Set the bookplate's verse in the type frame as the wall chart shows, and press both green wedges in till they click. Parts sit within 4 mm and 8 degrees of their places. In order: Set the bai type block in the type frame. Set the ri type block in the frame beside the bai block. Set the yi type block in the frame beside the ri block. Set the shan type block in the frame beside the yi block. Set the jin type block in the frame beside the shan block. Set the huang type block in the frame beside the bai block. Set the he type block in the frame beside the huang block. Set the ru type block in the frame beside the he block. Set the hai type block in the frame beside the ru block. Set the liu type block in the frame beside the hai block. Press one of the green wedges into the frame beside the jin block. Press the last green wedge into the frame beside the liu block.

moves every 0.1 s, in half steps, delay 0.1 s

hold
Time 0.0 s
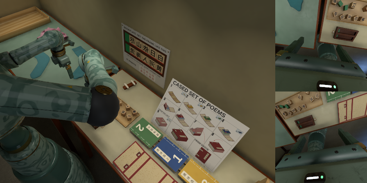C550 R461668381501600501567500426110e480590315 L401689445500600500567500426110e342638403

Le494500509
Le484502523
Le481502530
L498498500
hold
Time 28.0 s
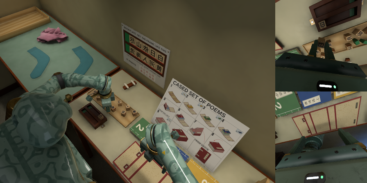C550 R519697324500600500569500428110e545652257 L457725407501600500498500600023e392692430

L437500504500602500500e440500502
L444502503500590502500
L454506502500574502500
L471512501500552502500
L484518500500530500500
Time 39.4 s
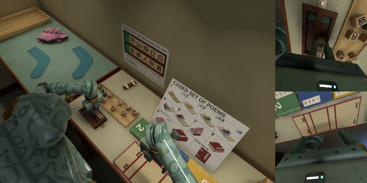C550 R519697324500600500569500428110e545652257 L440739411500600500571500571023e371705422

L500500500500500500506
hold
hold
L499490498
L500468498
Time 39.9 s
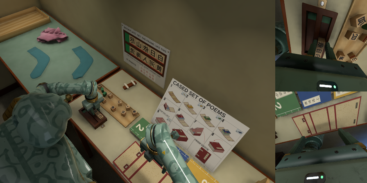C550 R519697324500600500569500428110e545652257 L440739411500600500571500571029e372704423

L502452500500496500506
L505454503500486500500
L513466507498472500500
L523478514498450500500
L532488520500432500500
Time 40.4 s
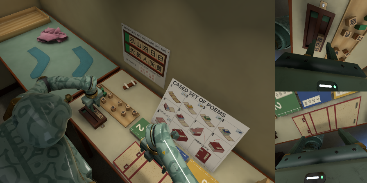C550 R519697324500600500569500428110e545652257 L442729412500600500559500581035e375695428

L540494524502416500500
L543496527500406500500e537484511
L545498527500402500500e537486507
L545498527502402500500e537484507
L543498527502402500500
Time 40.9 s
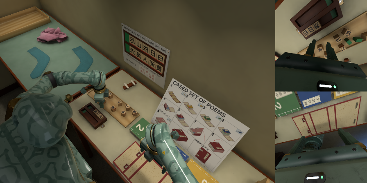C550 R519697324500600500569500428110e545652257 L453728419500600499481500598035e385690431

L543500527502404500500
L545498527502404499500
L545498527502402499500
L545500527500402498500
L543502527500408500500
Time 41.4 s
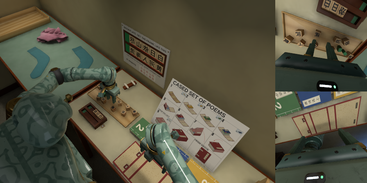C550 R519697324500600500569500428110e545652257 L466728426500600500411500545035e395684432

L536502523502420500500
L529506517502436500500e526498496
L518512510500458498500
L509518504500478498500
L501520502
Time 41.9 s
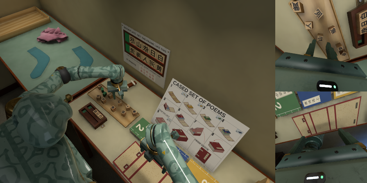C550 R519697324500600500569500428110e545652257 L474730431500600499401500487035e402684431

L500522500
L500518500
L500510500500500500500
hold
L499500498
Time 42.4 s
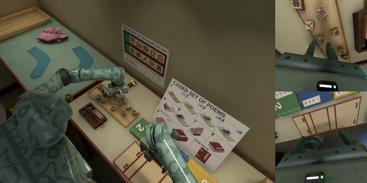C550 R519697324500600500569500428110e545652257 L474735431500600500401500486035e402686431

hold
hold
L500506498
L501516496500498500500
L499522496
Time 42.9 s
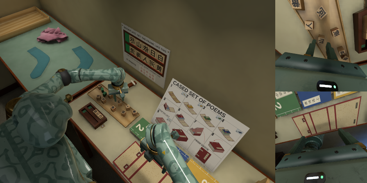C550 R519697324500600500569500428110e545652257 L474736431500600500401500486035e402687430

L499524498
L498518500
L500510500
L500504500
hold
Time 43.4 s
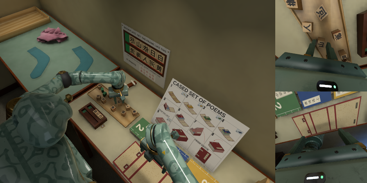C550 R519697324500600500569500428110e545652257 L474741431500600500401500485035e401689429

hold
L500498500500500500479
hold
hold
hold
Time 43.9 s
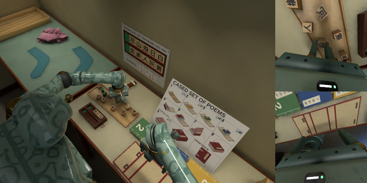C550 R519697324500600500569500428110e545652257 L474741431500600500401500485023e402689429

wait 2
L498488500
L498474500
L498456500
L497446497500498500500
L485448494500492500500
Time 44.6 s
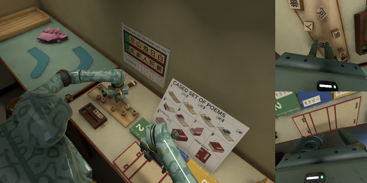C550 R519697324500600500569500428110e545652257 L474734431500600500401500485023e401685431

L468456488500486500500
L441468478500474502500
L417480468500462502500
L392490460498450501500
L381496456498444501500
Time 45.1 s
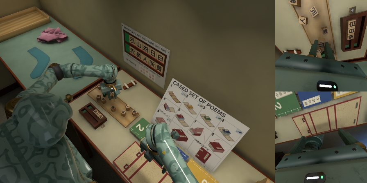C550 R519697324499600500569500428110e545652257 L459725425500600501407501462023e384677435

L387502457498448501500
L406506464498458501500
L436512475500470502500
L462518485500482502500
L483526494
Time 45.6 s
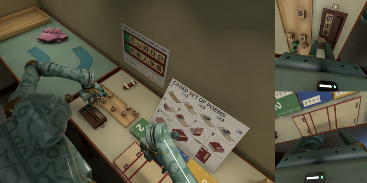C550 R519697324500600500569500428110e545652257 L436727417500600500428501430023e364674433

L494530499
L498526500
L500516500
L500508498
hold
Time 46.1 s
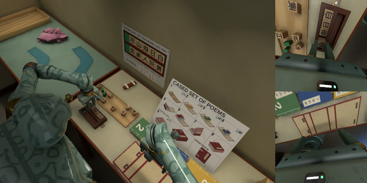C550 R519697324500600500569500428110e545652257 L434733417500600500430500429023e364677432

hold
hold
L503502497
L505506495
L503514495
L501520496
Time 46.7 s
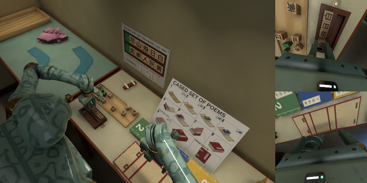C550 R519697324500600500569500428110e545652257 L435735416500600500429500429023e365678432

L503520497
L503514497
L503508497
L500506498
hold
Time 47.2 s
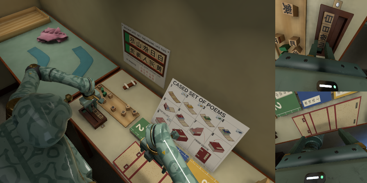C550 R519697324500600500569500428110e545652257 L436739415500600500429500429023e365680432

hold
hold
L500498498500500500510
L500498498500500500506
L500500500
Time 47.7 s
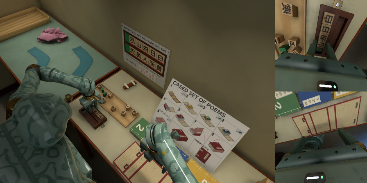C550 R519697324500600500569500428110e545652257 L436739415500600500429500429029e366680432

hold
L500486500
L500464500
L500454502500494500503
L501458506500482500500
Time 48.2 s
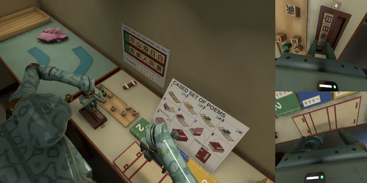C550 R519697324500600500569500428110e545652257 L436733415500600500431500428030e365677432

L501468515500464500500
L503480523500442500500
L503490530500422500500
L504494536500406500500
L505496540502398500500
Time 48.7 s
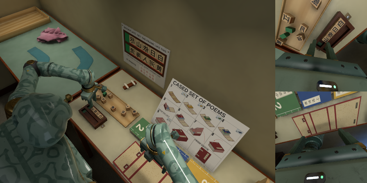C550 R519697324500600500569500428110e545652257 L437728422500600500482500402032e365673433

L504498542501396502500
L504498542500396500500
L505500540500396500500
L505500540502394500500
L505500540502394500500
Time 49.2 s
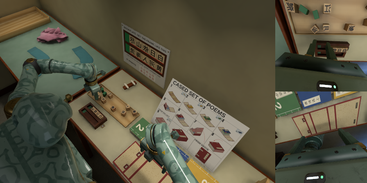C550 R519697324500600500569500428110e545652257 L438728433500600500572500430032e366670434

L503500540502402500500
L502504533500416500500
L503508523500436500500
L501514515500460500500
L500520508502480500500
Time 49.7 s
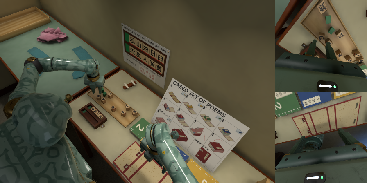C550 R519697324500600500569500428110e545652257 L439730441500600499600500491032e368669434

L500522502
L500520498
L499516498
L498510500
hold
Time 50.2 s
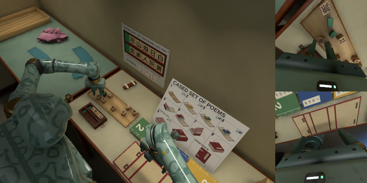C550 R519697324500600500569500428110e545652257 L439735441499600500600501494032e368671434

hold
hold
L499506498
L499514498
L499522498
L499524498
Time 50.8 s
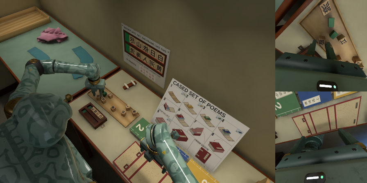C550 R519697324500600500569500428110e545652257 L439738441500600500600501494032e368673434

L499518498
L500510500
L500504500
hold
hold
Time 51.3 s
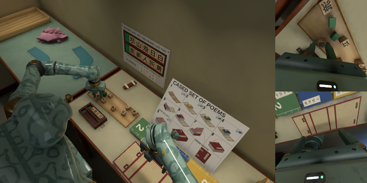C550 R519697324500600500569500428110e545652257 L439741441500600500600501494032e368674434

L498500500500500498482
hold
L500500500500500500500
hold
hold
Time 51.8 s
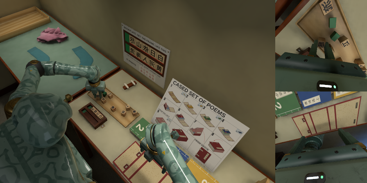C550 R519697324500600500569500428110e545652257 L439741441500600500600500494023e368674434

hold
L498488500
L498474500
L500456500
L500446498500502500500
L499446496500512500500
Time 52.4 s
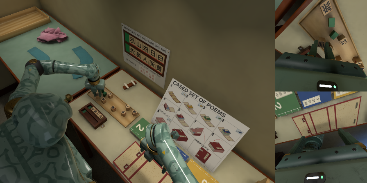C550 R519697324500600500569500428110e545652257 L439734441500600500600500494023e367671434

L496454491500526500500
L493466486500548500500
L490478479500566502500
L488488473498586501500
L485496468498598500500
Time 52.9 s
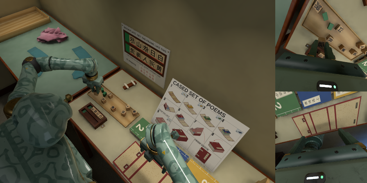C550 R519697324500600500569500428110e545652257 L438725437500600500589500454023e365669433

L485498468498604500500
L485498468500604500500
L485500468500604500500
L485500468500604500500
L485500468498604500500
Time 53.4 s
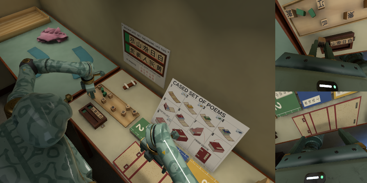C550 R519697324500600500569500428110e545652257 L433725429500600500513500401023e361671432

L485500468498602500500
L486504470500592500500
L489508475500576500500
L493514484500552500500
L496522493500530500500
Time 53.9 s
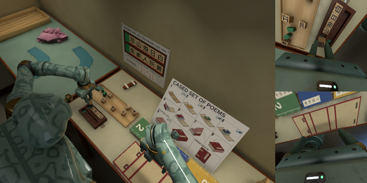C550 R519697324500600500569500428110e545652257 L430726422500600500437500423023e358673431

L497528495
L499530498500504500500
L500524500
L500516500
L498508500
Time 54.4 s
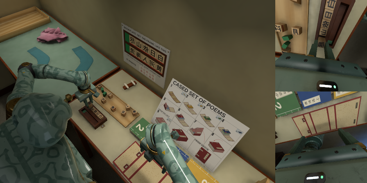C550 R519697324500600500569500428110e545652257 L430733421500600500429500429023e358676430

hold
hold
hold
L503502497
L505508495
L503516495
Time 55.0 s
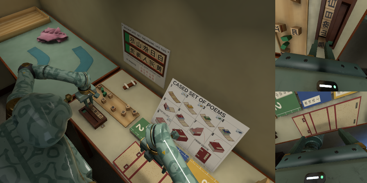C550 R519697324500600500569500428110e545652257 L430734421500600500430500429023e359677430

L501520496
L503518497
L503514495
L503508497
L500504498
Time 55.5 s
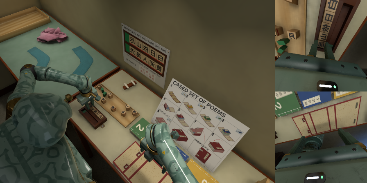C550 R519697324500600500569500428110e545652257 L431739420500600500430500429023e360679430

L500504500
hold
hold
L500500500
L500500500500500500510
L498498500500500500506
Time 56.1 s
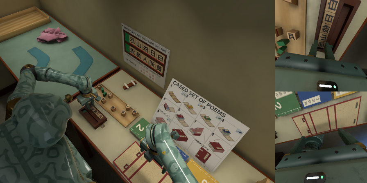C550 R519697324500600500569500428110e545652257 L431739420500600500430500429025e360679430

L498494500
L500474500
L502456499500498500506
L513454497500492500500
L530462497500484500500
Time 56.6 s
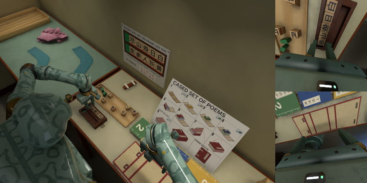C550 R519697324500600500569500428110e545652257 L432733420500600500431500428035e361676431

L559474495500472500500
L584484493500460500500
L605492490500450500500
L618496487500444500500
L624498486500440500500
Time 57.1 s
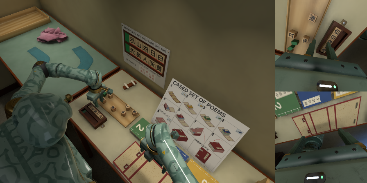C550 R519697324500600500569500428110e545652257 L452728418500600500459500409035e386676435

L626498487502438499500
L626500487502438499500
L624500486500438498500
L611502489500446498500
L591506490502456499500
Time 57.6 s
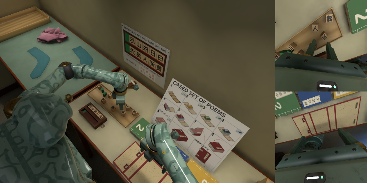C550 R519697324500600500569500428110e545652257 L485728413499600499514500401035e417673428

L561512494502470499500
L536518496501482496500
L515522499
L504522501500498498500
L500518500
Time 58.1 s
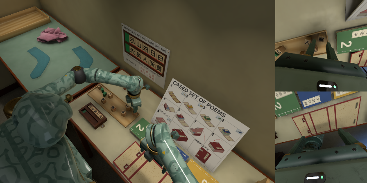C550 R519697324500600500569500428110e545652257 L497732412500600500534500406035e426675423

L498514500
L498508500
hold
hold
hold
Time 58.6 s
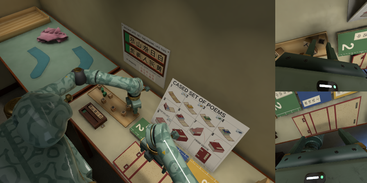C550 R519697324500600500569500428110e545652257 L497735412500600500534500406035e426676423

L498506500
L496514499
L496522499
L498524500
L500518500
L500510500
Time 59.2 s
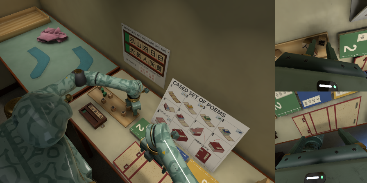C550 R519697324500600500569500428110e545652257 L497740412500600500534500406035e425679422

hold
L499502498
L499500498500500500479
hold
L500498500
